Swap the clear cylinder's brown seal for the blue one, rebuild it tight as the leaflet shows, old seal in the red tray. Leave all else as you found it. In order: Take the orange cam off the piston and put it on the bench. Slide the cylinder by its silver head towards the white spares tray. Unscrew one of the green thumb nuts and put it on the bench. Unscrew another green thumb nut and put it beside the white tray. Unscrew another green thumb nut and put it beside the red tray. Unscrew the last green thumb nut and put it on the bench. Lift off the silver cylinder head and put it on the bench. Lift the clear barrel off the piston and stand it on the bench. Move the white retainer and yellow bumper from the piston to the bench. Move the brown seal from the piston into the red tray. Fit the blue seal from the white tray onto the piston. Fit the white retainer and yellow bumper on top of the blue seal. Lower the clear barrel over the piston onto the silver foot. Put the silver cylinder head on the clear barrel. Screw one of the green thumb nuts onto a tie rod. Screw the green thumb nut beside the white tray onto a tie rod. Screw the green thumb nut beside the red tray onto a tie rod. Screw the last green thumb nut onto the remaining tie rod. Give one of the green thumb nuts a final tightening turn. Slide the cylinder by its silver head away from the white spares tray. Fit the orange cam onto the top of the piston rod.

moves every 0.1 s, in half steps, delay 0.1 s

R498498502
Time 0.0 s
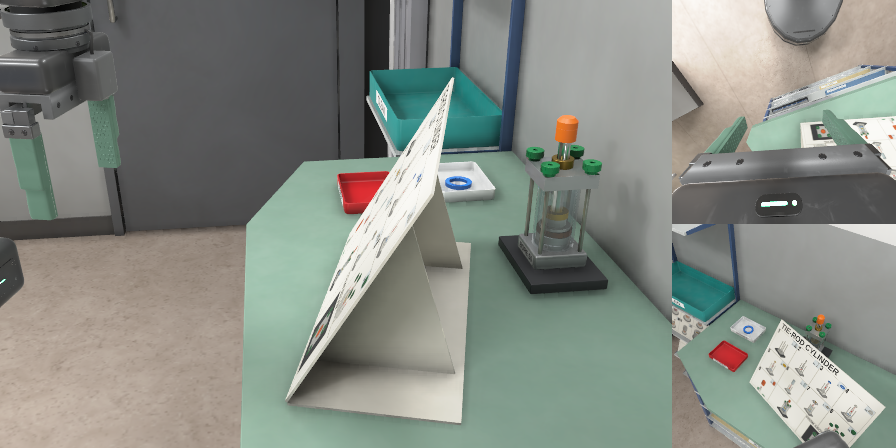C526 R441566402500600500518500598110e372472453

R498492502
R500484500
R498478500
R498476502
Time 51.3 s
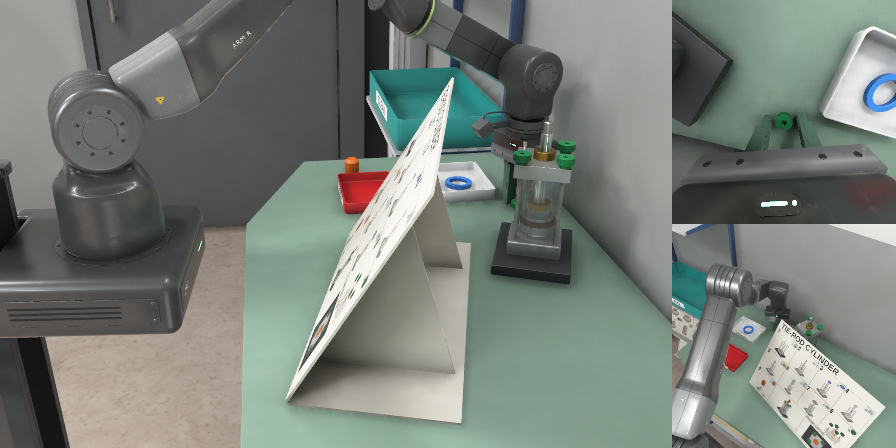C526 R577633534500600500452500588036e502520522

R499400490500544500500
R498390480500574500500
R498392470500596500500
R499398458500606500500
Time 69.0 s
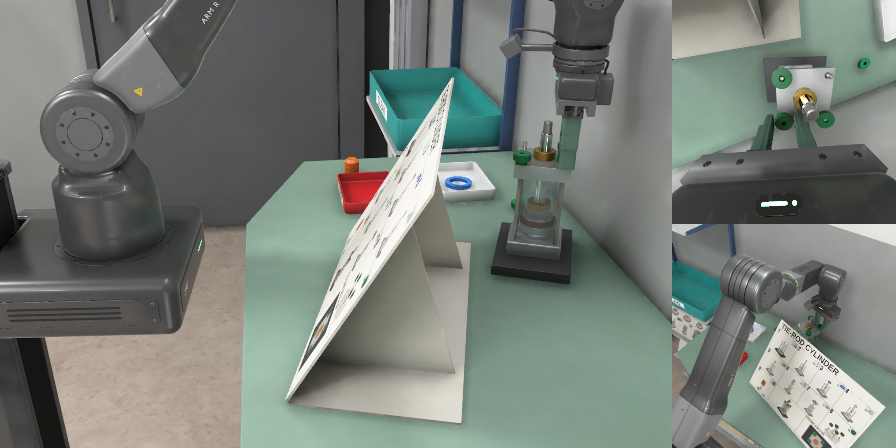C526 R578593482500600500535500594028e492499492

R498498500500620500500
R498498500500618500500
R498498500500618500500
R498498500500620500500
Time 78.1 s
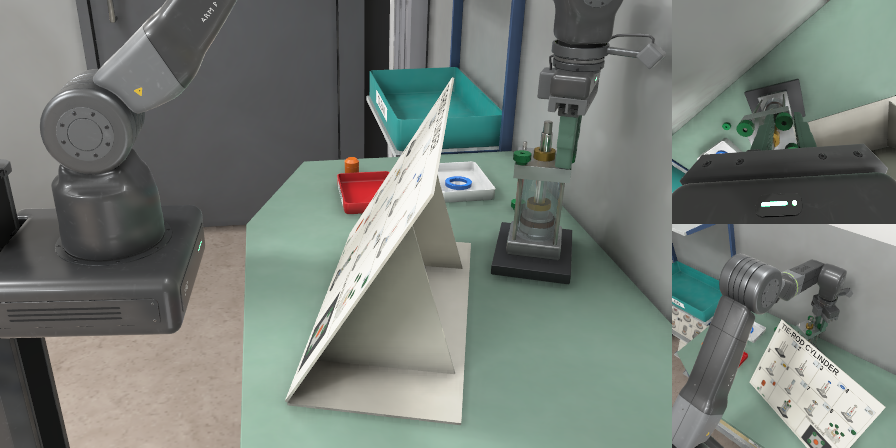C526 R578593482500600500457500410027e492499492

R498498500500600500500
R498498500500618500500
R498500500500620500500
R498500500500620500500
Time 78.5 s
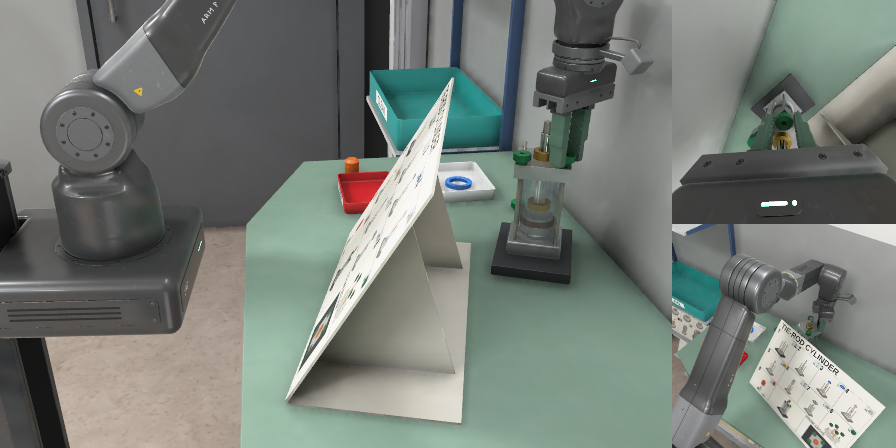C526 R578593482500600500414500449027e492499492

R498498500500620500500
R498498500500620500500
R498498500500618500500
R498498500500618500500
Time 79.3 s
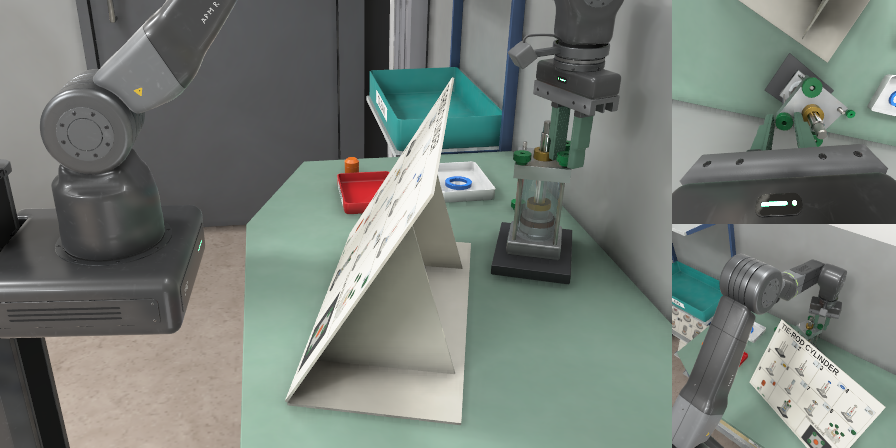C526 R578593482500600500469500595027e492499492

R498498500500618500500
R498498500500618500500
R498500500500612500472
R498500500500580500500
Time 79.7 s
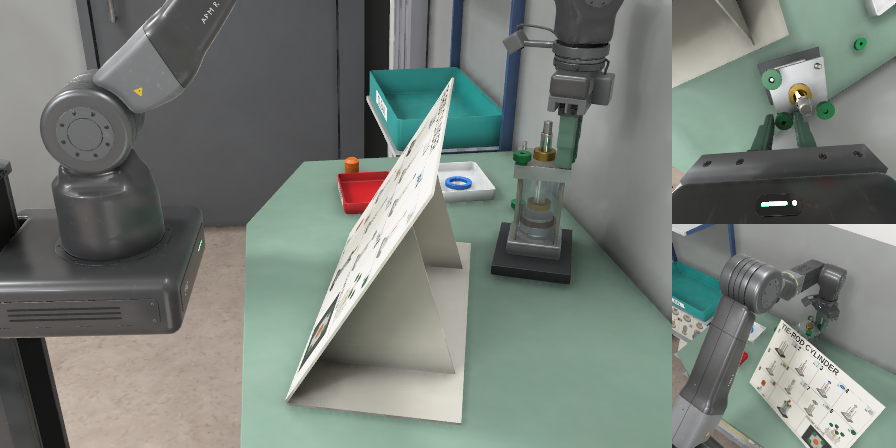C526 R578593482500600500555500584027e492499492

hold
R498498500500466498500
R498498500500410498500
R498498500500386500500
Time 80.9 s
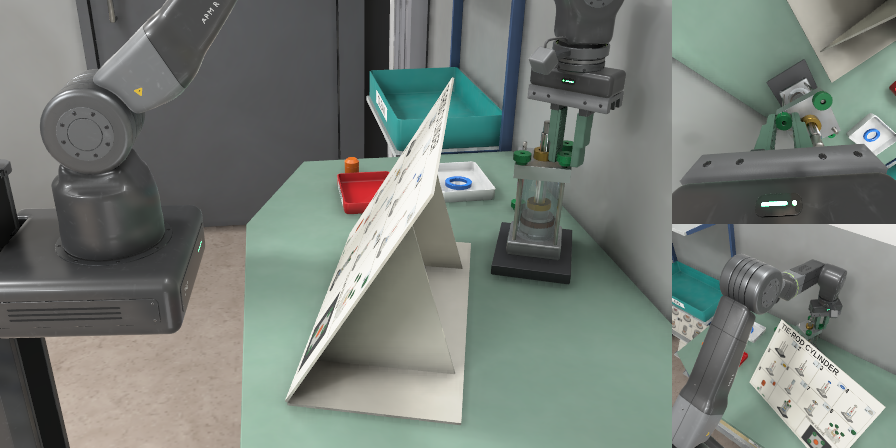C526 R578593482500600500419500558021e492499492

R498496500500380500500
R498498500500380498500
R498498500500382498500
R498496500500382500500
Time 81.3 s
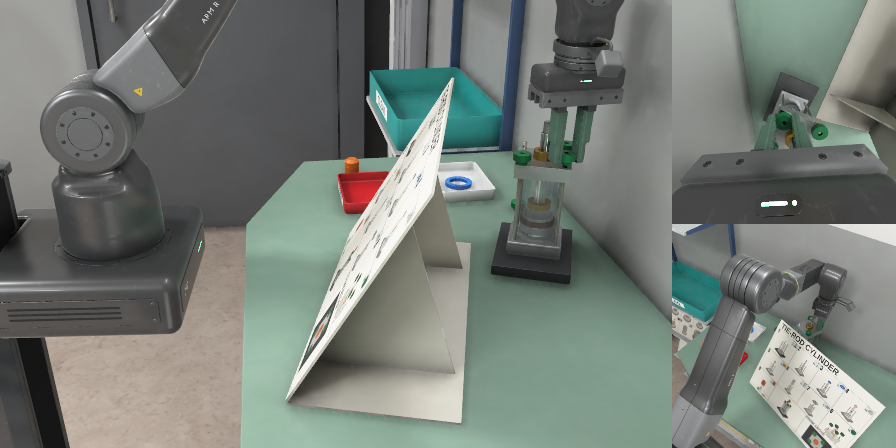C526 R578593482499600500404500472021e492499492

R498496500500386500500
R498498500500420498500
R498498500500460498500
R498496500500484500500
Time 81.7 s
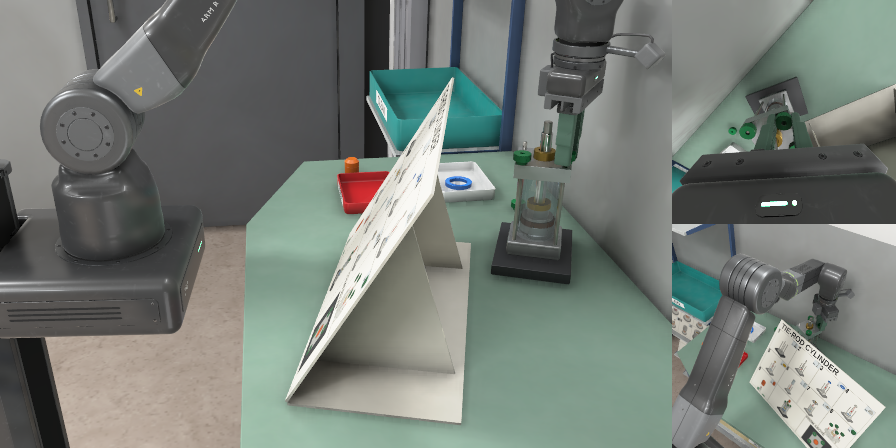C526 R578592482500600500450500413021e492499492

R498498500
hold
hold
R498486500
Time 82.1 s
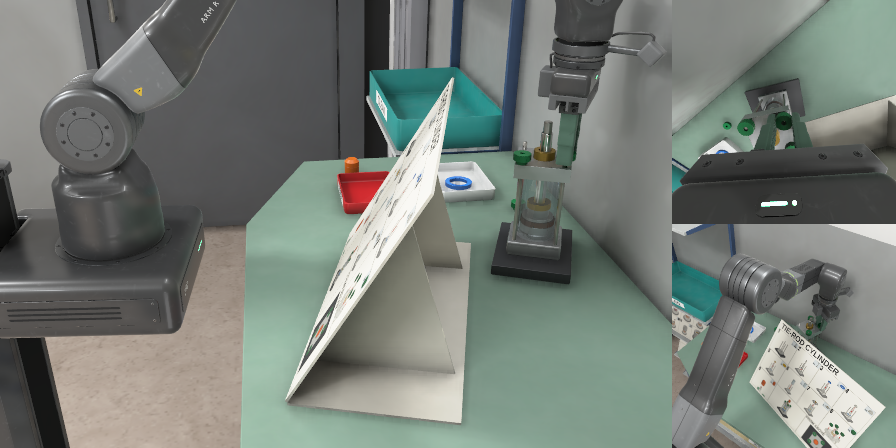C526 R578592482500600500457500410021e492499492

R498470500
R493448505500506500500
R486432515500514500500
R471422541500536500500
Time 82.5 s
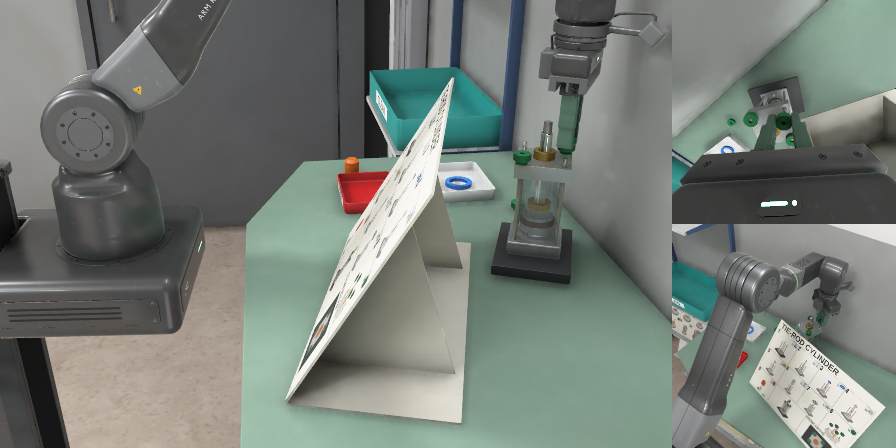C526 R577584483500600500454500411021e490497492

R454422569500562500500
R437446593500580500500
R427476604500590500500
R425506608500594502500
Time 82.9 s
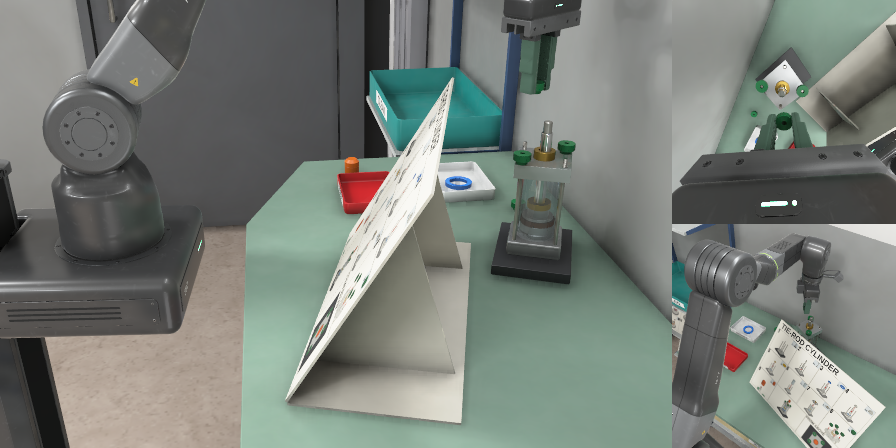C526 R566571499500600500418500443021e479488497

R427530606502594502500
R432552599502594500500
R435566591500594500500
R442582582500594500500
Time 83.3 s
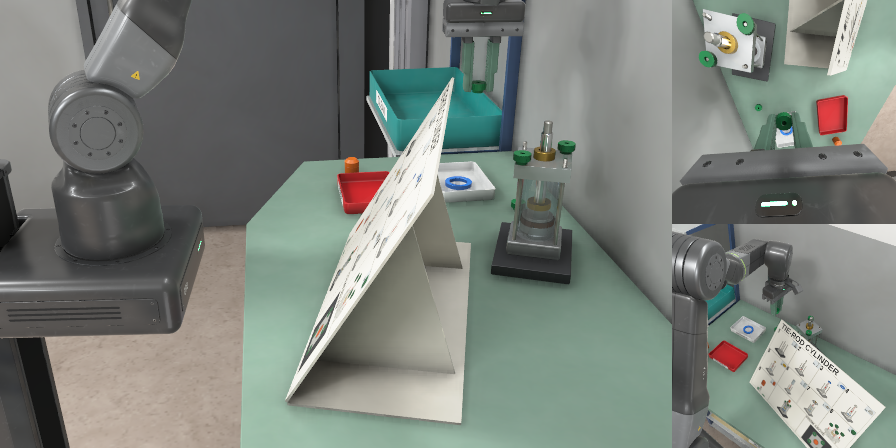C526 R551579522500600500401500510021e468483505

R449596573502594500500
R457608559502594500500
R464614548502594500500
R472620537500588500500
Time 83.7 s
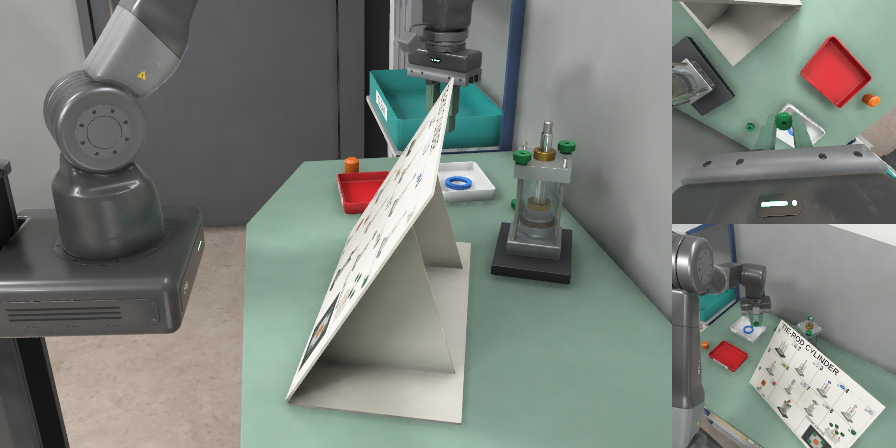C526 R541601537500600500431500572021e469486515

R479622524500576500500
R488608513502550498500
R493588505502526498500
R496562502
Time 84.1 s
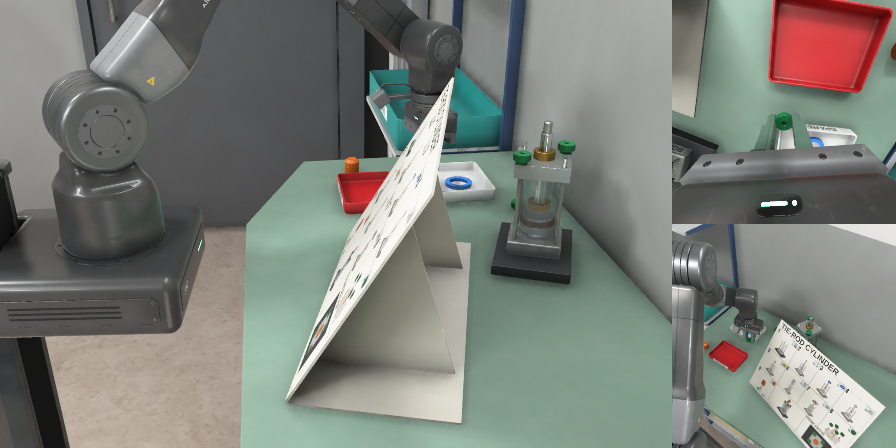C526 R538626542500600500472500596021e479496524

R498540500
R498518498
hold
R498500498
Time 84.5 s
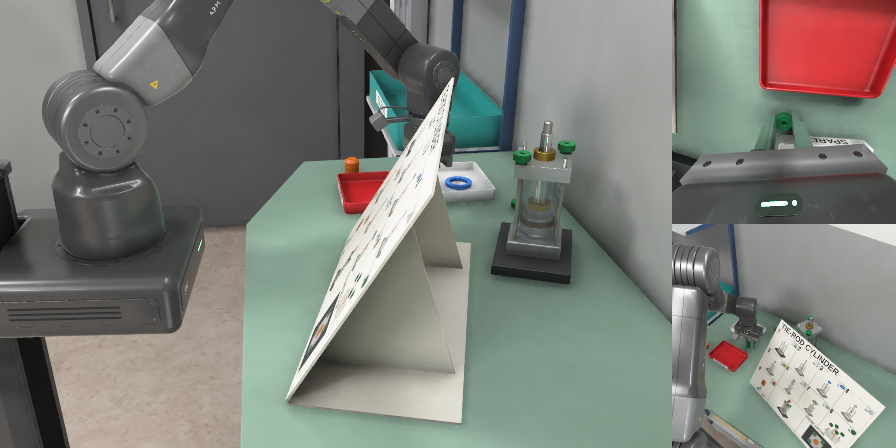C526 R538634542500600500474500596021e483502527

hold
R498500498500500500515
hold
hold
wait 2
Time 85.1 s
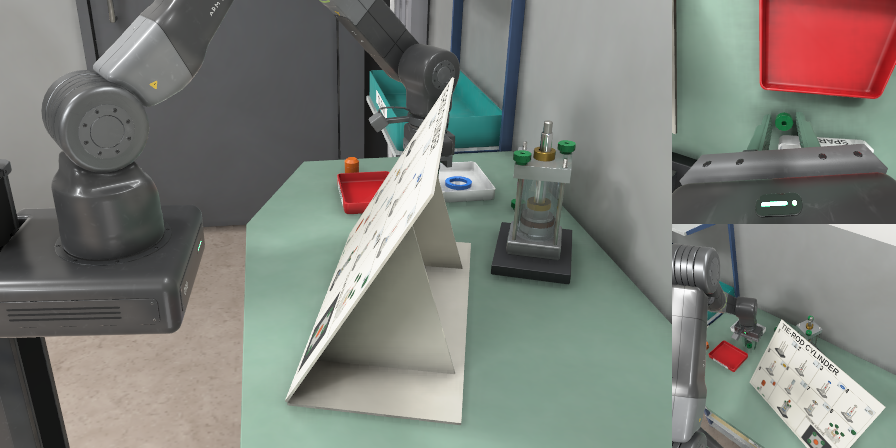C526 R538634542500600500474500596036e483502528

hold
R498494498
R498480498
R498460498500504500492
R501428494500522500500
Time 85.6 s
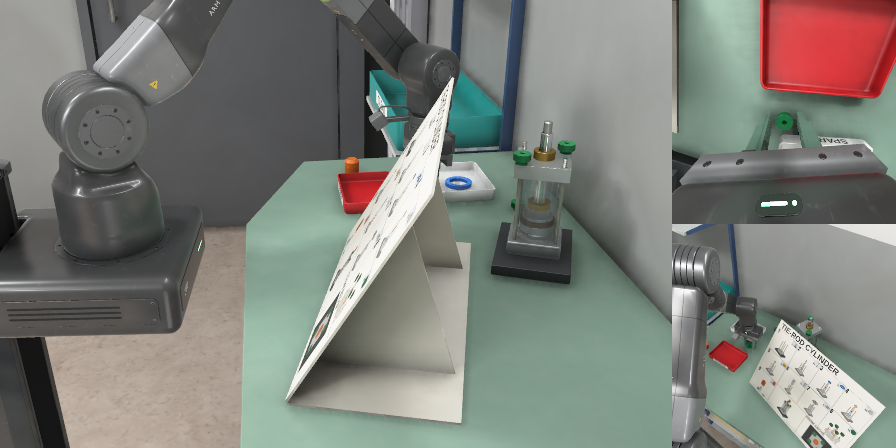C526 R538633542500600500474500596036e483501527

R503402488500546500500
R506394481500574500500
R511398473500596500500
R517406462500606500500
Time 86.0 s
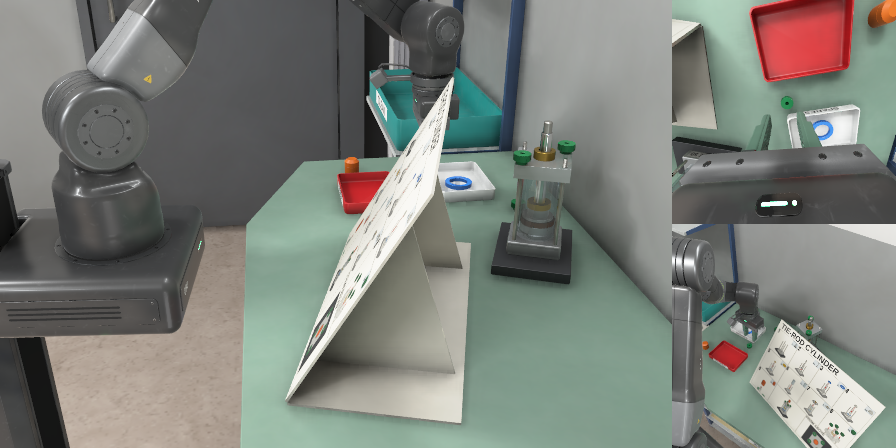C526 R539614540500600500507500600036e474491521

R520412452500610500500
R523418444500610500500
R527424439500608500500
R530432431500608500500
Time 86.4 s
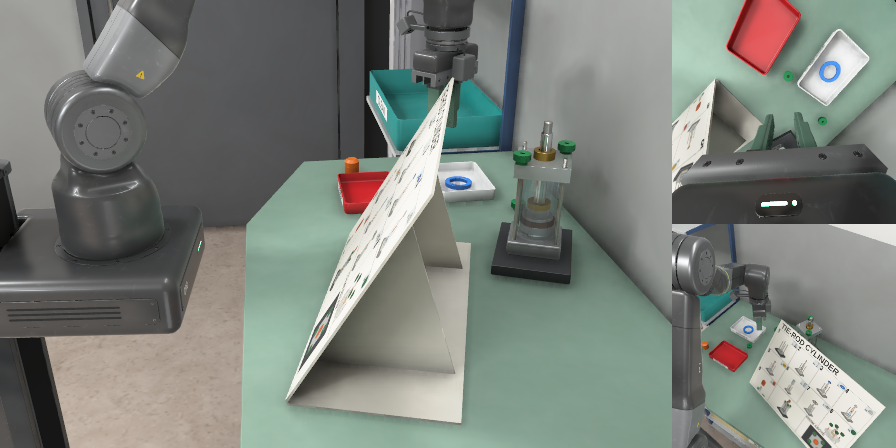C526 R543595530500600500577500564028e468485512

R533440425500608500500
R535448422500610500500
R536456418500610500500
R538466414500608500500
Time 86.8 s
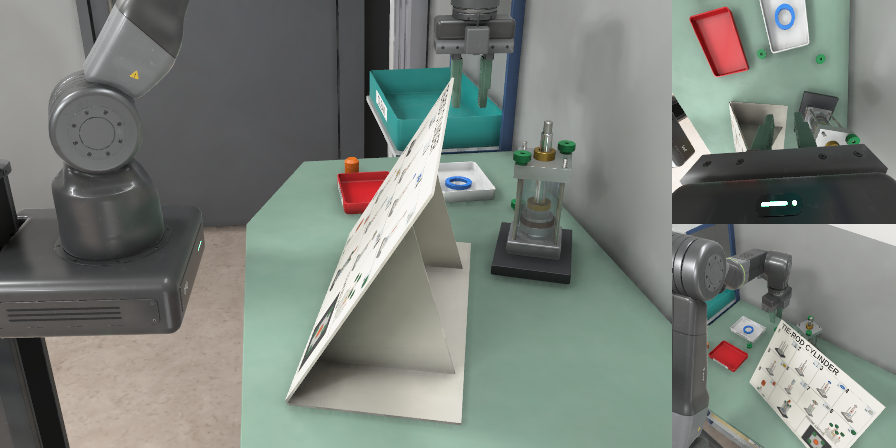C526 R551582515500600500599500487028e468483504

R538476412500606500500
R539490410498592500500
R536504414498574500500
R527518439500546500500
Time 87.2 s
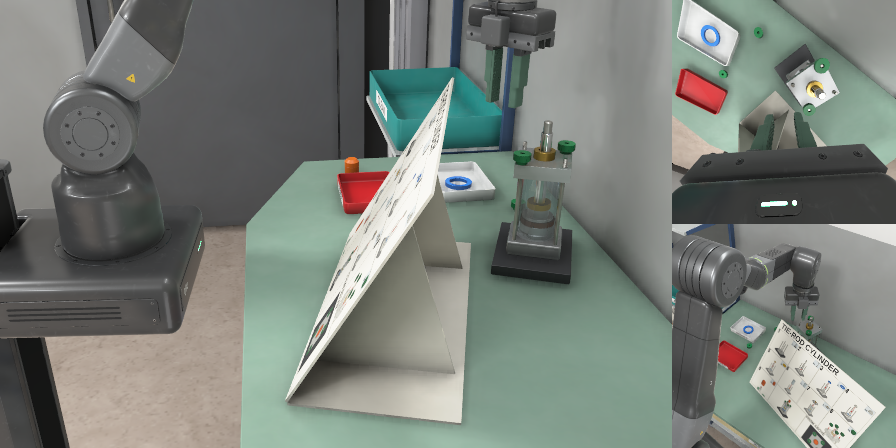C526 R559577496500600500562500422028e473484497

R514526465500520500500
R504518486
hold
hold
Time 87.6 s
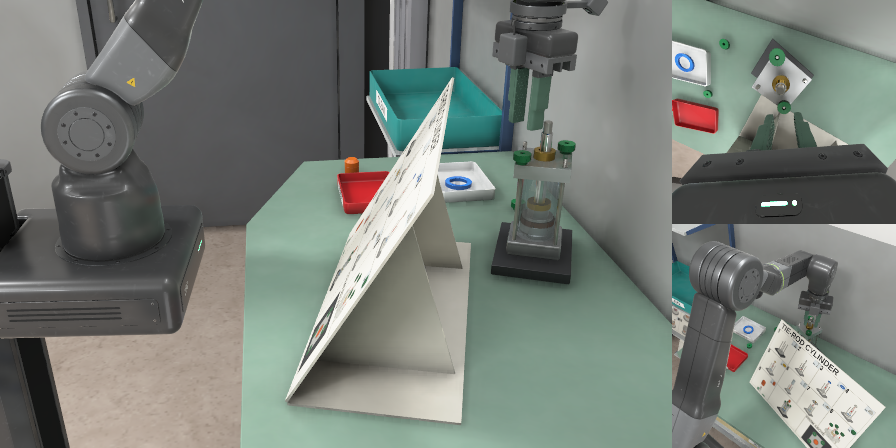C526 R564581486499600500543500410028e478488493

hold
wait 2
R500498502
hold
hold
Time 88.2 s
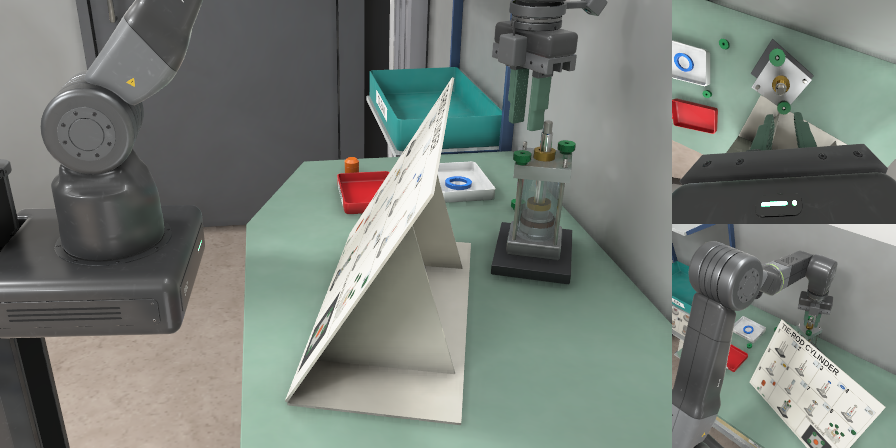C526 R564581487500600500544500410028e478488493

hold
R496512498
R496526498
R498542500
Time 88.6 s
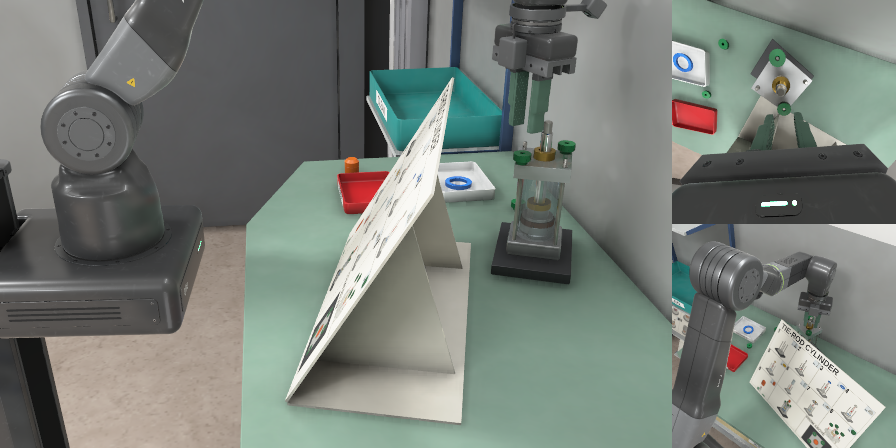C526 R564583487500600500544500410028e478488493

R498550500
R498546500
R498532500
R498516500
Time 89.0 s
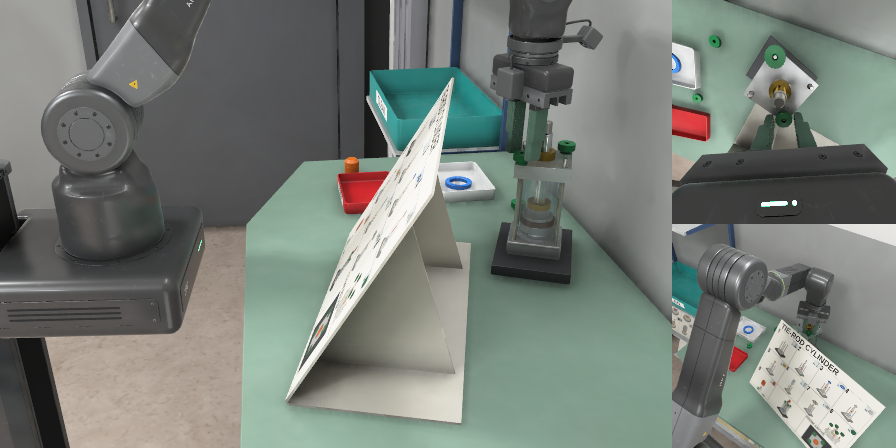C526 R564593487500600500544500410028e482490494

hold
hold
R498498500500500498472
hold
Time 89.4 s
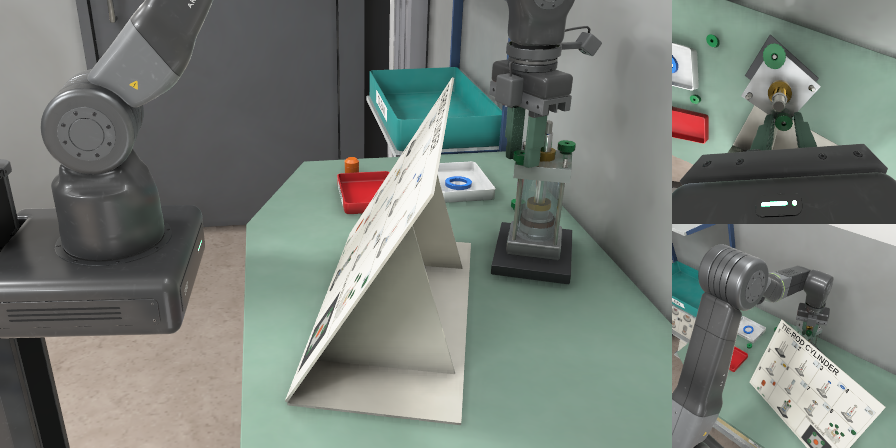C526 R564594487500600500544500410028e483491494

hold
hold
hold
hold
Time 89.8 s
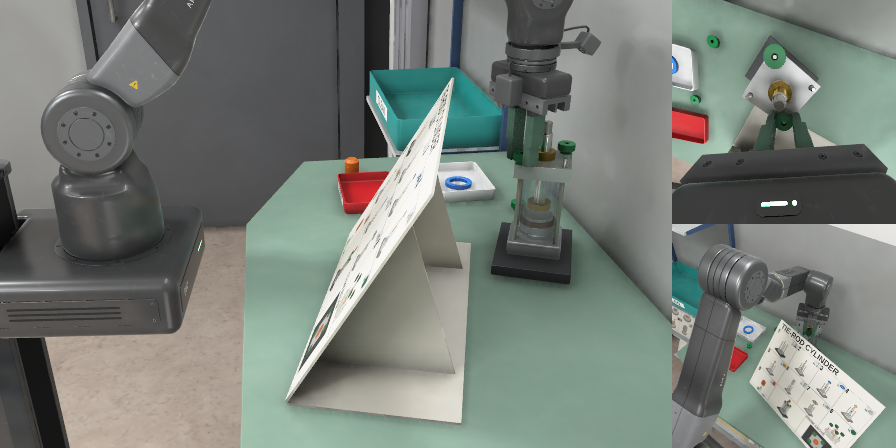C526 R564594487500600500544500410023e482491494

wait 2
R498498500500452500500
R498498500500402500500
R498498500500382500500
R498498500500380500500
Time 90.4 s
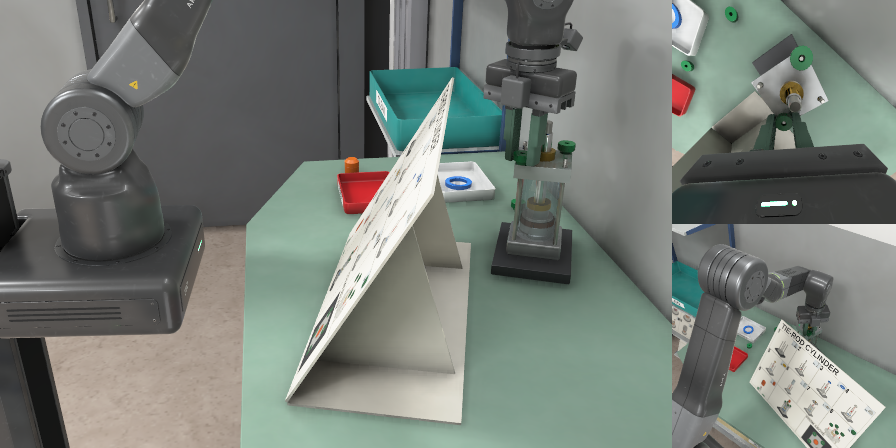C526 R564594487500600500579500439022e482491494

R498498500500380500500
R498498500500380500500
R498498500500380500500
R498498500500380500500
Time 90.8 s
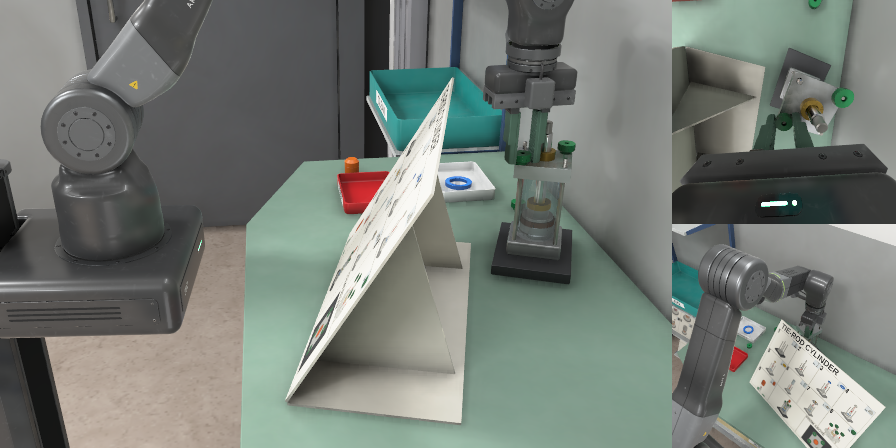C526 R564594487500600500597500525022e483491494

R498498500500380500500
R498498500500380500500
R498498500500380500500
R498498500500380500500
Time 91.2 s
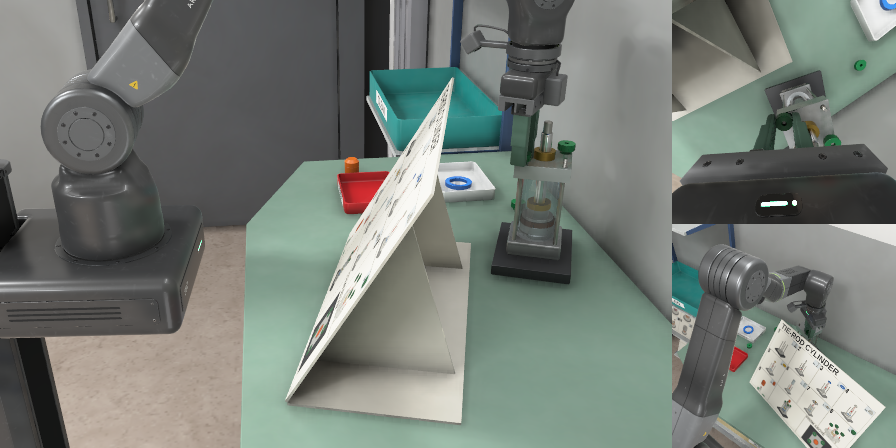C526 R564594487500600500541500591022e483491494

R498498500500382500500
R498498500500382500500
R498498500500380500500
R498498500500380500500
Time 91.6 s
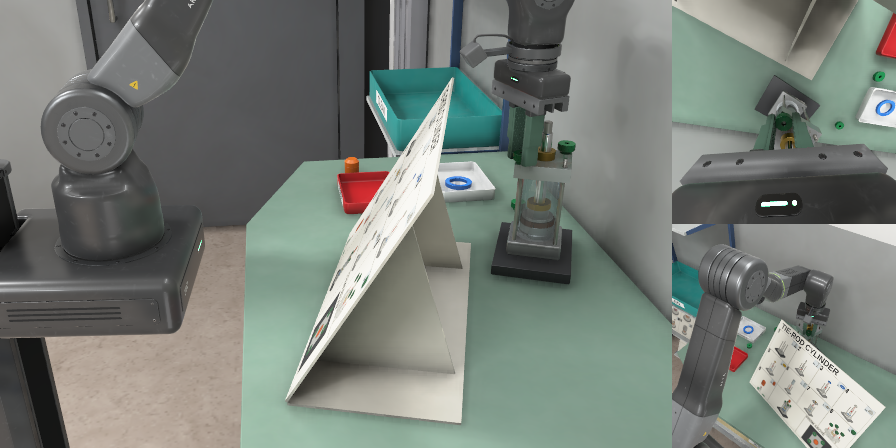C526 R564594487499600500455500589022e483491494

R498498500500380500500
R498498500500380500500
R498498500500380500500
R498498500500382500500
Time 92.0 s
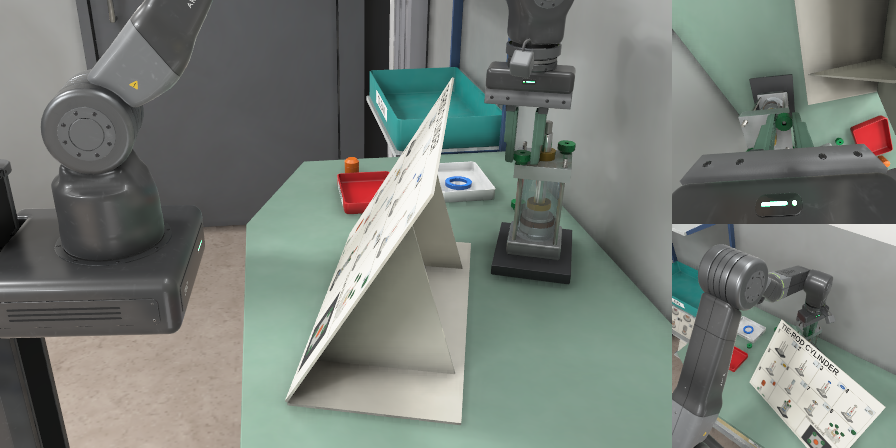C526 R564594486500600500402500520022e483491494

R498498500500382500500
R498498500500380500500
R498498500500380500500
R498498500500384500510
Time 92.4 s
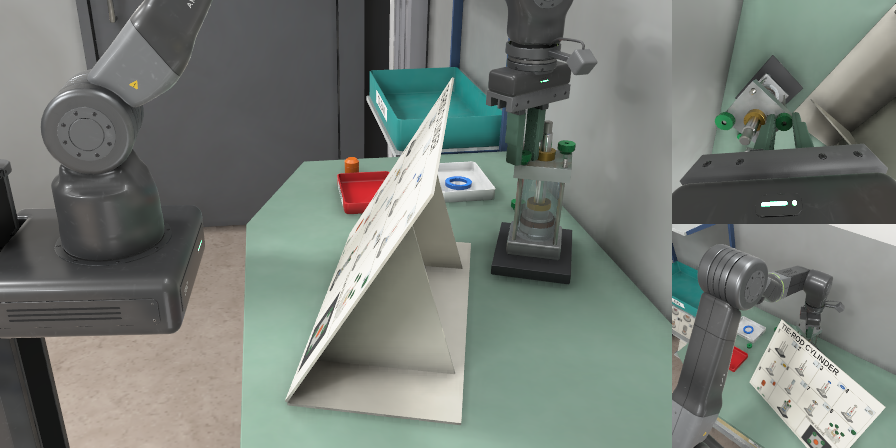C526 R564594486500600500423500436022e482491494

R498498500500406500505
R498498500500440500500
R498498500500514500500
R498498500500582500500
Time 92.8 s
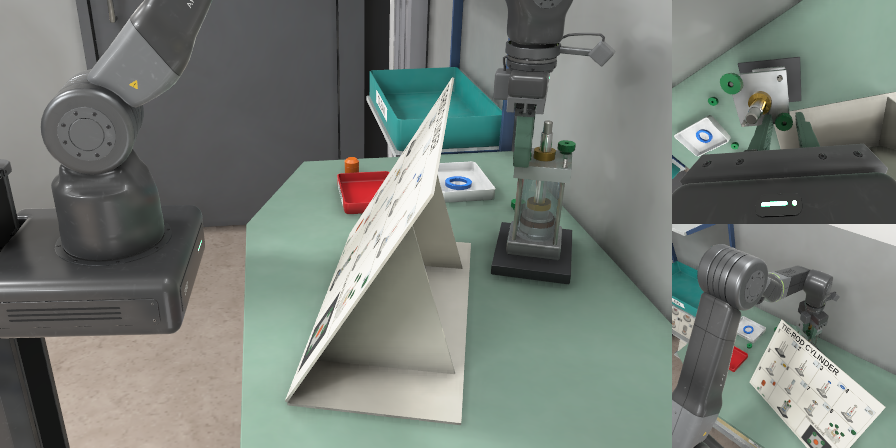C526 R564594487500600500469500405032e482491494

R498498500500614500500
R498500500500620500500
R498500500500620500500
R498498500500620500500
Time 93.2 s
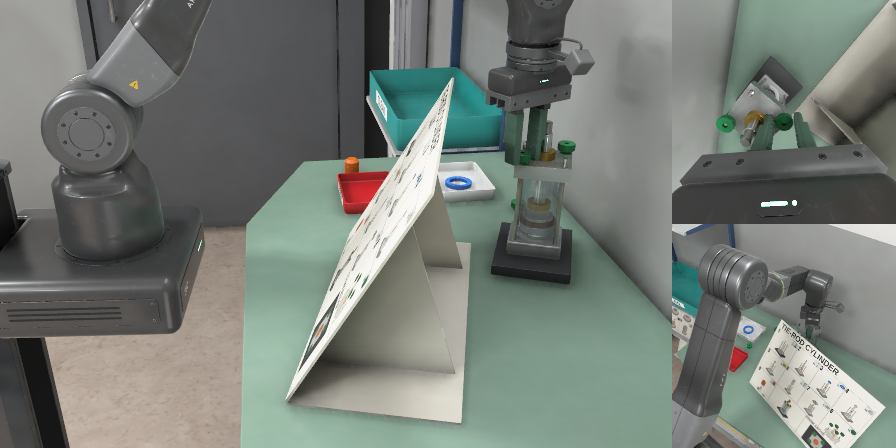C526 R564594487500600500409500459028e483491494

R496498500500620500500
R498498500500618500500
R498498500500618500500
R498498500500620500500
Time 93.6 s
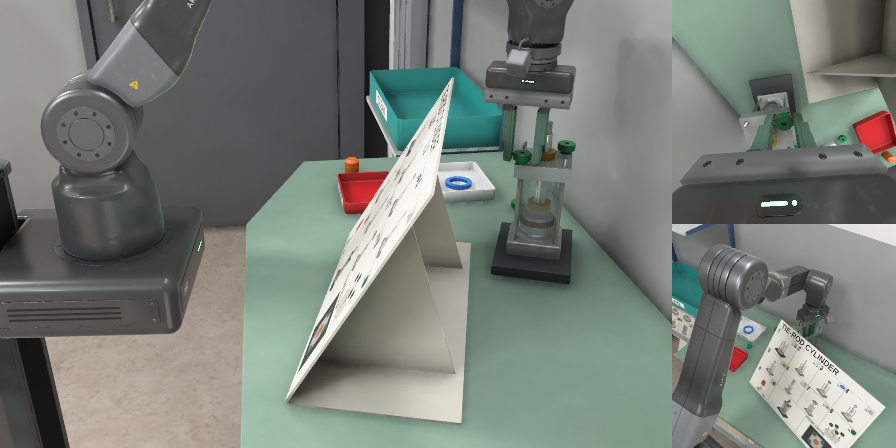C526 R564594487500600500411500546028e483491494

R498498500500620500500
R498498500500620500500
R498500500500620500500
R498500500500618500500
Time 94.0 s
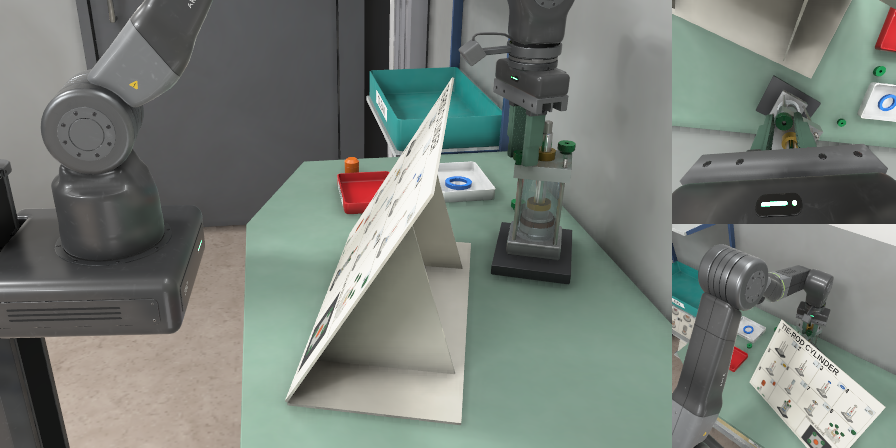C526 R564594487499600500481500598028e483491494

R498498500500618500500
R498498500500620498500
R498498500500620498500
R498498502500620500500
